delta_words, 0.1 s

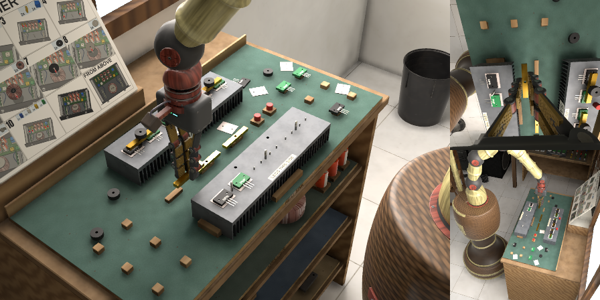R -84 788 828, 0 100 1, -79 -1 61, 11. Base. Camera 890, -1 67 74, 100 2 0

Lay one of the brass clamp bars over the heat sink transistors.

R right 43 up 16 near 13 tipaway 0 close 11
